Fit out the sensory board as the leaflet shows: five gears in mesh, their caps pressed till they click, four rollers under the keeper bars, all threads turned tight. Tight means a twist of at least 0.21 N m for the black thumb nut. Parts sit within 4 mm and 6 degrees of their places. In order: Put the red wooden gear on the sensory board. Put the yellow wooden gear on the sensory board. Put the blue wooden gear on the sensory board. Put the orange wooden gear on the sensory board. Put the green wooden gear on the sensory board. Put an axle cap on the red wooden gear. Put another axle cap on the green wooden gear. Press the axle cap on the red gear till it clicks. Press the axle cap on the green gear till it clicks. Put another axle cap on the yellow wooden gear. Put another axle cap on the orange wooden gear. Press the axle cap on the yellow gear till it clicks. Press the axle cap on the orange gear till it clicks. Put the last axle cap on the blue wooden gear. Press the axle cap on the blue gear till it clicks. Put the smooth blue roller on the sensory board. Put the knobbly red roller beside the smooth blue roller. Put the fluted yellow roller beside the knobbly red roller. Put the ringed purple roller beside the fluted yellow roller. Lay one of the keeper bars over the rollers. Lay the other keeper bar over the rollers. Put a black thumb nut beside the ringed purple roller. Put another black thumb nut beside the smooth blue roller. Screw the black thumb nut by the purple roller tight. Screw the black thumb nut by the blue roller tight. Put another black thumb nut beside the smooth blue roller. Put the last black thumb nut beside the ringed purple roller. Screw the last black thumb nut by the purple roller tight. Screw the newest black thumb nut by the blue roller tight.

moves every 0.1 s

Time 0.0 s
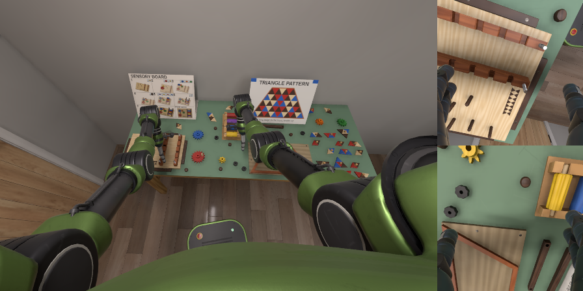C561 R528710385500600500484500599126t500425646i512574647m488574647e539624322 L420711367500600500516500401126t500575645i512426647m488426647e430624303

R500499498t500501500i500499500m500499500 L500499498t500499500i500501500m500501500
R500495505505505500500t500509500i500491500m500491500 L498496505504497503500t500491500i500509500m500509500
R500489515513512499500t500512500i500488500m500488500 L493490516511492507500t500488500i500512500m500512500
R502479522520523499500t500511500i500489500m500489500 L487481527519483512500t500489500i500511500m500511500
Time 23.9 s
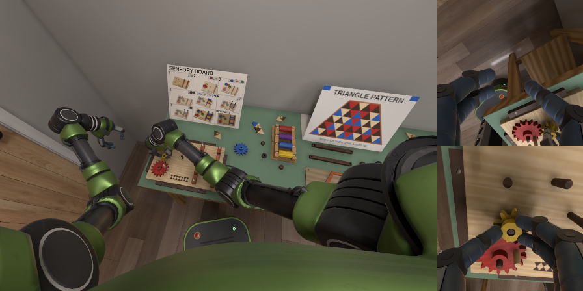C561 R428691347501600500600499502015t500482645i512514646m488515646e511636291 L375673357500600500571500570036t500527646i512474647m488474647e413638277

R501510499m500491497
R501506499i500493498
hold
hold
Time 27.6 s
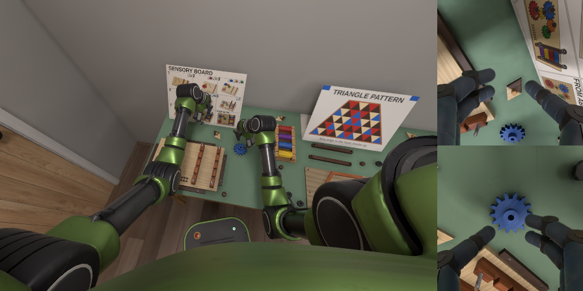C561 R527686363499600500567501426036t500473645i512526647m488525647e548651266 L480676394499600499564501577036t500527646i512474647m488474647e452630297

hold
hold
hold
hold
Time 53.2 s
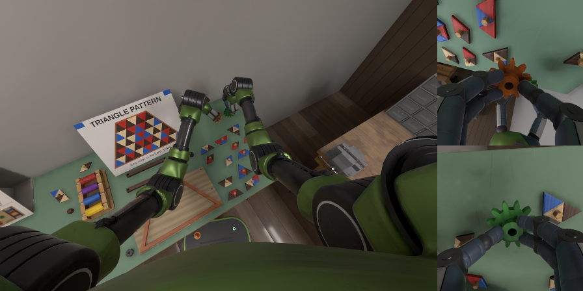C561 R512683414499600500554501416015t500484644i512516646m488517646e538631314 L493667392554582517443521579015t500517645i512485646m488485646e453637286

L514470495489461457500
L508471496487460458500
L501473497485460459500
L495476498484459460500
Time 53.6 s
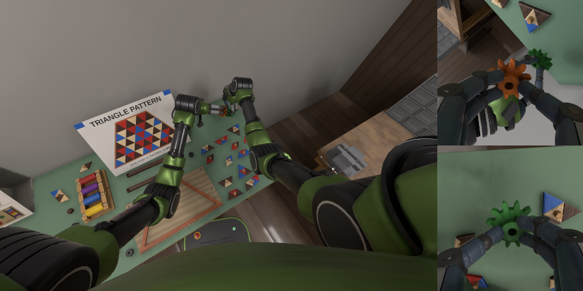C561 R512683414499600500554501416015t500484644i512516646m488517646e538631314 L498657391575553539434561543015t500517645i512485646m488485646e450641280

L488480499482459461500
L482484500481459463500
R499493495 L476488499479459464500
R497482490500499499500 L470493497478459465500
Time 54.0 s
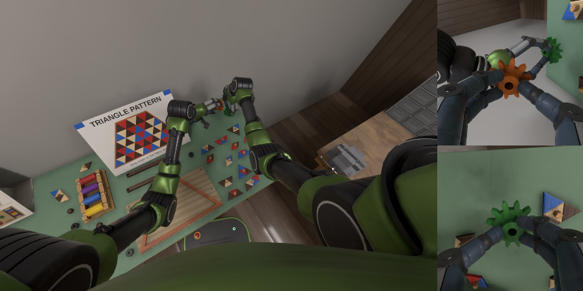C561 R512683414499600500554501416015t500484644i512516646m488517646e539631314 L493651392568532566458591499015t500517645i512485646m488485646e447644274

R494470478500497499500 L465498495476458467500
R490462464500494499500 L461504492475458468500
R488466450500493500500 L457508489474457470500
R486478440499492500500 L455513486473457471500
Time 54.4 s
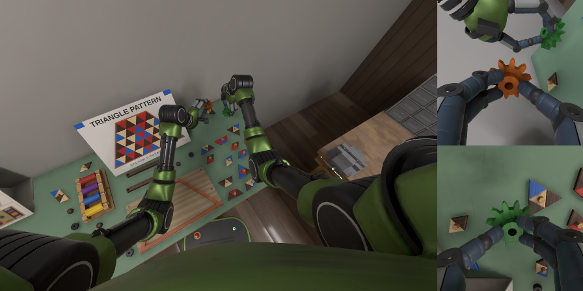C561 R510672404500600501558501419015t500484644i512516646m488517646e538636307 L479651390542533585504592462015t500517645i512485646m488485646e445646269

R486490440499493500500 L454517482472457472500
R487497448 L453521478470457473500
R491500463 L452523474469457475500
R495500479499499500500 L453524470468457476500t500491497i500511496
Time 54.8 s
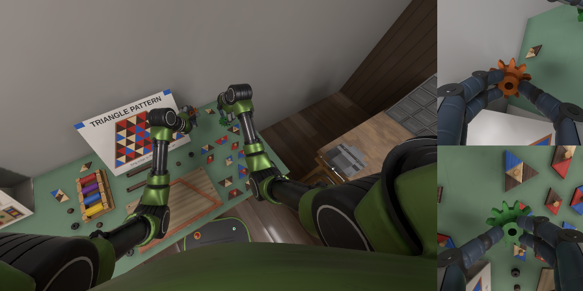C561 R505670387500600501563501422015t500484644i512516646m488517646e539643294 L463658384512554583554567449015t500517645i512485646m488485646e442647266

R498500491 L455525467467456478500
L458524463466456479500
L461522460465457480500
L463519456465457480500
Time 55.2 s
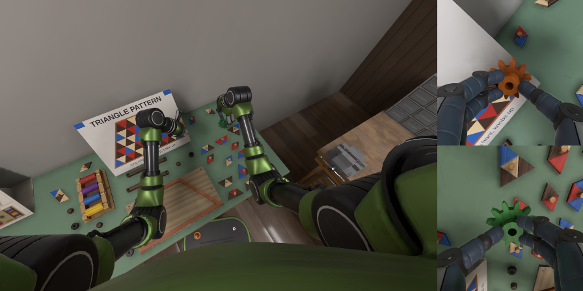C561 R505670385500600500563500423015t500484644i512516646m488517646e539643293 L448667372493582557589531467015t500518645i512485646m488485646e440647265

L466514454464457481500
L468510452463457482500
L469505457467462485500
L468502467475469488500
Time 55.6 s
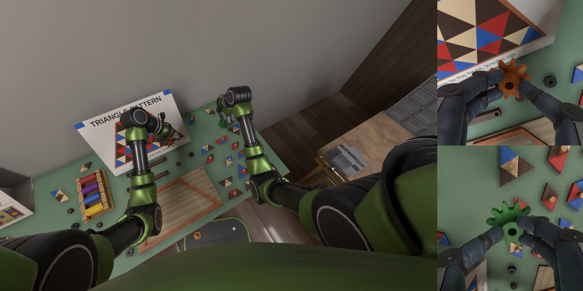C561 R505670385500600500563500423015t500484644i512516646m488517646e539643293 L436672356495599514600504508015t500518645i512485646m488485646e436647266

L473500479485479493500
L483499489492489497500
hold
hold
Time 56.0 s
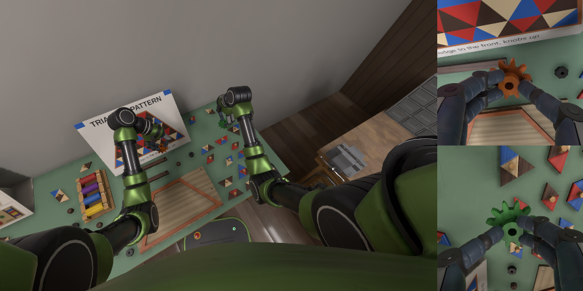C561 R505670385500600500563500423015t500484644i512516646m488517646e539643293 L430672350500600500596500526015t500518645i512485646m488485646e434647267

Li500510496m500507498
hold
hold
hold
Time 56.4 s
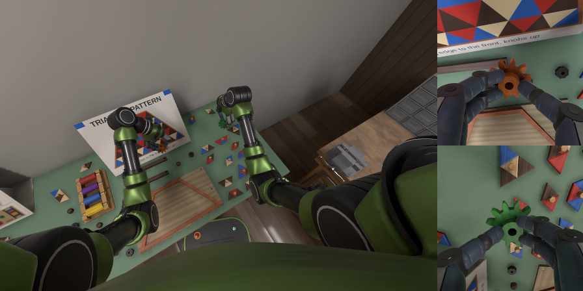C561 R505670385500600500563500423015t500484644i512516646m488517646e539643293 L429672350499600500597501526015t500518645i512485646m488485646e433647267

hold
L501499499t500491497
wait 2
Rt500511496m500488495 B500502501
B499507504
B498514509
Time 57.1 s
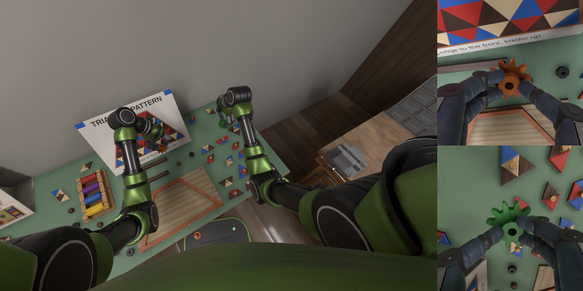C561 R504670385500600500563500423015t500484644i512516646m488516646e538643293 L429672350499600500597501526015t500518645i512485646m488485646e432647267

L498500499 B496521515
B495529520
B494537524
B493543529
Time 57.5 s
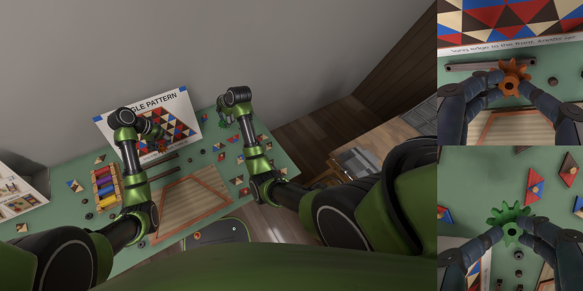C561 R504670385500600500563500423015t500484644i512516645m488516646e538643293 L429672350499600500597501526015t500518645i512485646m488485646e432647267

B491549533
B490554537
B489559540
B488563543
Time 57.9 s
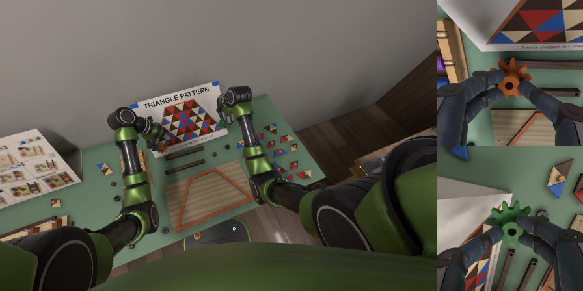C561 R505670385500600500563500423015t500484644i512516645m488516646e539643293 L429672350499600500597501526015t500518645i512485646m488485646e433647267

B487567545
B487570547
B486572549
B486573550
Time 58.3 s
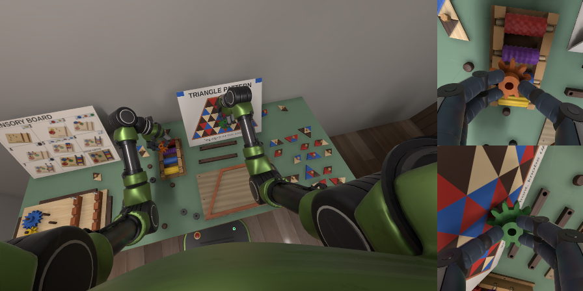C561 R505670385500600500563500423015t500484644i512516645m488516646e539643293 L430672350499600500597501526015t500518645i512485646m488485646e433647267

B486573550
B486573550
B486572549
B486570548
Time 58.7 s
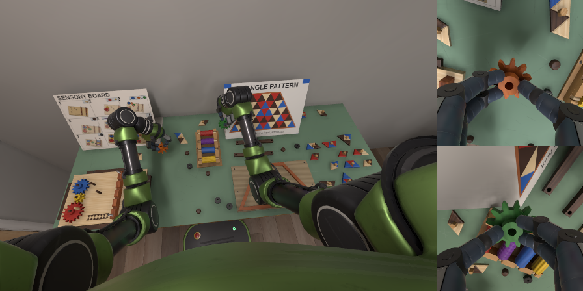C561 R505670385500600500563500423015t500484644i512516645m488516646e539643293 L430672350499600500597501526015t500518645i512485646m488485646e434647267

B487568546
B488564544
B489560541
B490555537
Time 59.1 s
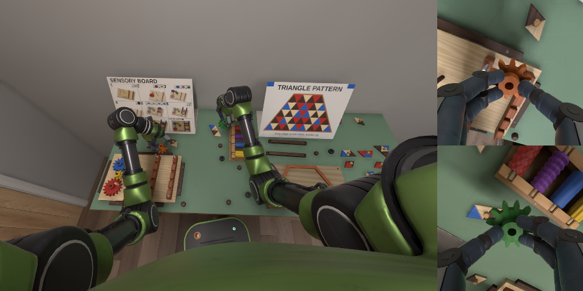C561 R505670385500600500563500423015t500484644i512516645m488516646e540643293 L430672350500600500597500526015t500518645i512485646m488485646e434647267

B491549533
B493543529
B494537525
B495530520
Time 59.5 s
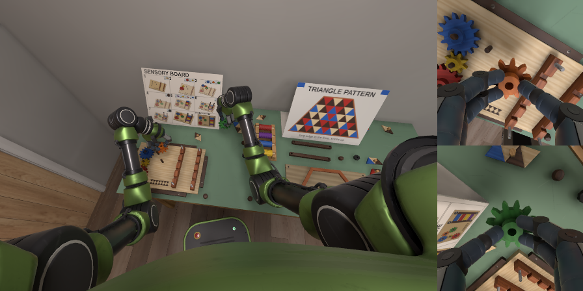C561 R505670385500600500563500423015t500484644i512516645m488516646e540643293 L430672350500600500597500526015t500518645i512485646m488485646e434647267

Lt500492498 B496522516
B498515511
B499508505
hold
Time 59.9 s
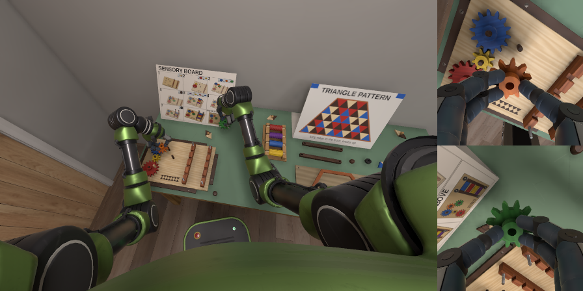C561 R505670385500600500563500423015t500484644i512516645m488516646e540643293 L430672350500600500597500526016t500518645i512486646m488486646e434647268

Lt500492497i500508497m500505498
hold
Li500507497m500504498
Lm500505498
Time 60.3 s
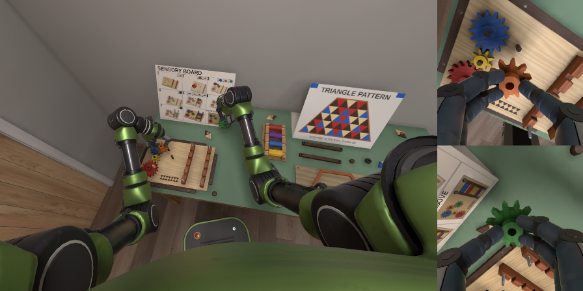C561 R505670385500600500563500423015t500484644i512516645m488516646e539643293 L429672350499600500597501526016t500518645i512485646m488486646e433647267

hold
Lt500491497i500509496m500506498
Lt500490497m500507498
Li500510496
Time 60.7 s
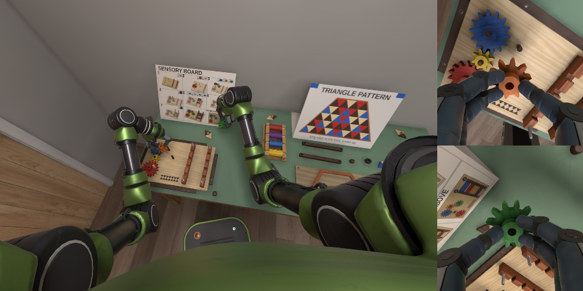C561 R505670385500600500563500423015t500484644i512516645m488516646e539643293 L430672350499600500597501526016t500518645i512485646m488486646e433647267

hold
hold
L502509507
L503520515500499500500
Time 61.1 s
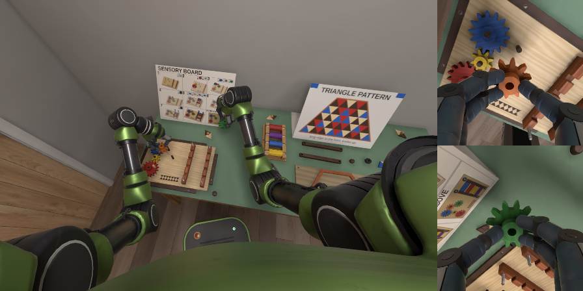C561 R505670385500600500563500423015t500484644i512516645m488516646e539643293 L430674351499600500597501526015t500518645i512485646m488486646e433647267

L504528521
L504528521t500491497i500509497m500506498
L504519515
hold
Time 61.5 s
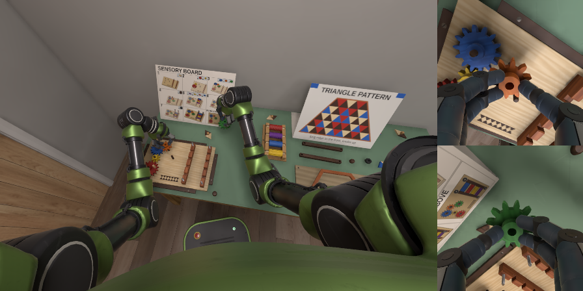C561 R505670385500600500563500423015t500484644i512516645m488516646e539643293 L431682358499600499596501527016t500518645i512485646m488486646e433645271

L501502501
hold
hold
hold
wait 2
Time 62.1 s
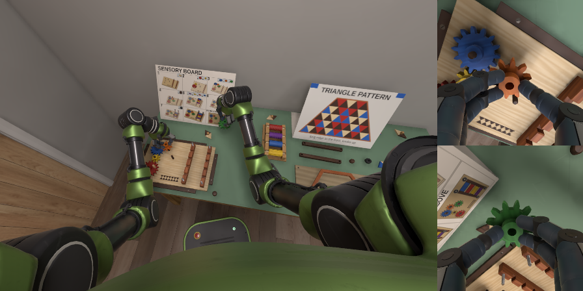C561 R505670385500600500563500423015t500484644i512516645m488516646e539643293 L431683358499600500596501527016t500518645i512485646m488486646e433645271

R501499499
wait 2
L500503500499498498500
L500507501498498496500
L499509501499498496500i500508497
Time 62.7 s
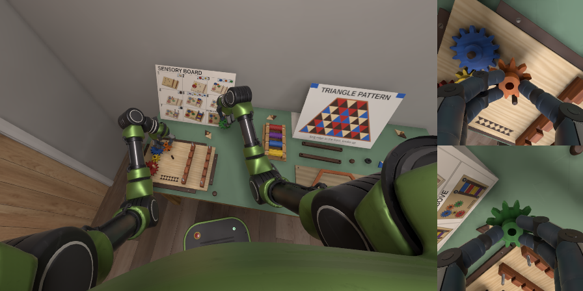C561 R505670385500600500563500423015t500484644i512516645m488516646e539643293 L431684358501600499596499528016t500518645i512485646m488486646e433645271

L500508500
L500507499
L501506498
hold
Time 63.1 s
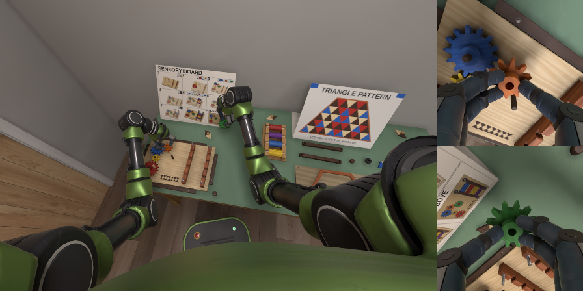C561 R505670385500600500563500423015t500484644i512516645m488516646e539643293 L431686359503600498596497529016t500518645i512485646m488486646e433645271

hold
L500500499
hold
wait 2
L501505499
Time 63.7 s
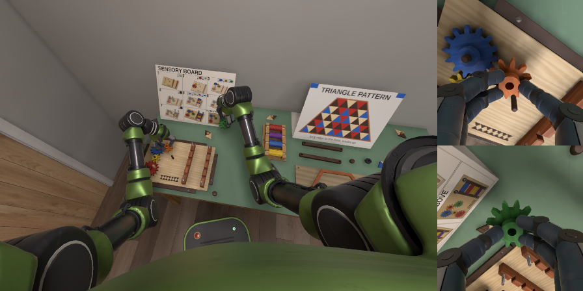C561 R505670385500600500563500423015t500484644i512516645m488516646e539643293 L431687358503600499596497529016t500518645i512485646m488486646e433645271

L501511499
L501515499
L500515499
L500512499
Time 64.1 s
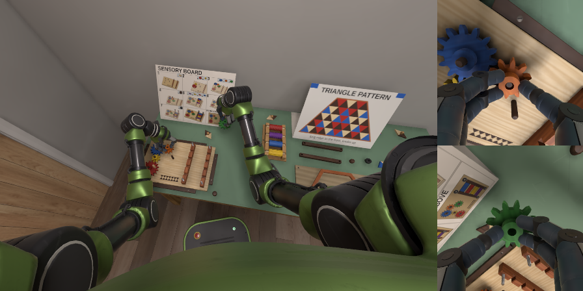C561 R505670385500600500563500423015t500484644i512516645m488516646e539643293 L431691359503600498596497529016t500518645i512485646m488486646e433645271

L500508499
L501504499
hold
hold
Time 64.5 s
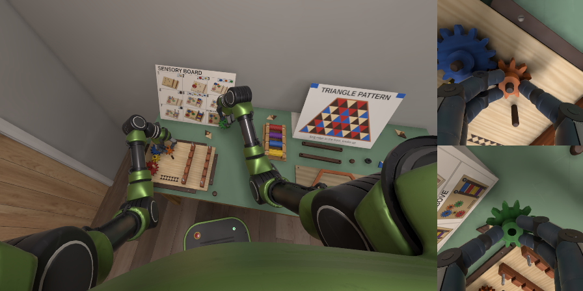C561 R505670385500600500563500423015t500484644i512516645m488516646e539643293 L431694359503600499596497529016t500518645i512485646m488486646e433645270

hold
Lt500495499i500504499m500503499
Lt500501500i500501500m500501500
Lt500502500i500498500m500498500
L500500499t500503500i500497500m500497500
Lt500503500i500496500m500496500
Lt500504500i500494500m500493500
Lt500504500i500493501m500492501
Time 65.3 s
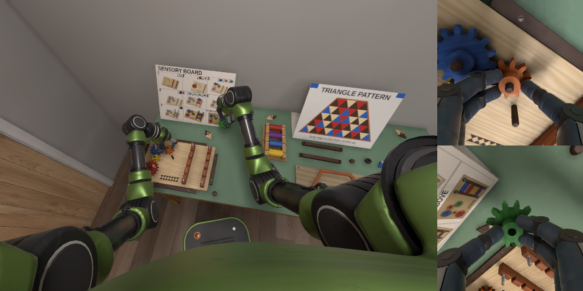C561 R505670385500600500563500423015t500484644i512516645m488516646e539643293 L431694359503600499596497529023t500522645i512482646m488482646e433645270

Li500492501m500492501
Lt500501500i500493501m500496500
Li500493501m500499500
L499492500500499500500m500501500
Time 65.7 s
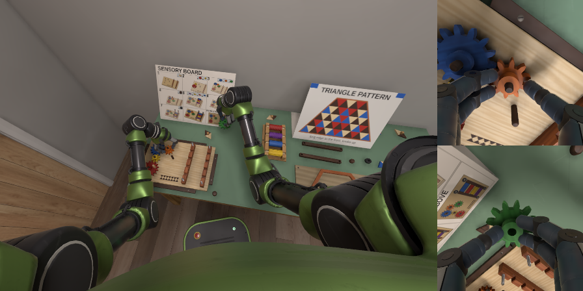C561 R505670385500600500563500423015t500484644i512516645m488516646e539643293 L431694359503600499596497529032t500525646i512477646m488475647e433645270

L498479500500497500500
R494499495500499500500 L491462503500488501500i500499501
R481499488500496500500 L481448507500472502500i500502500
R464499479500492500500 L467450513500458502500i500504500
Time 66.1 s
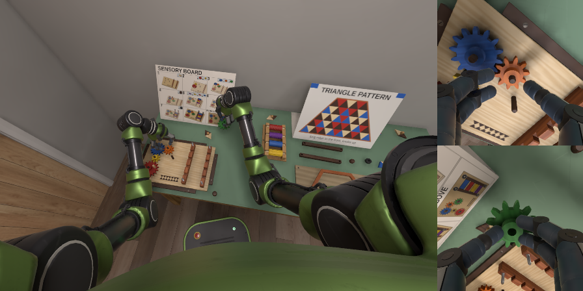C561 R503670384500600500564500423015t500484644i512516645m488516646e539644292 L428684360502600499591498541033t500525646i512473647m488476647e432645271

R448499470500488500500 L453463519501450502500
R437499464500483500500 L448480521501454502500
R432499461500479500500 L450491521501465501500
R430500460500477500500 L463497515500479501500
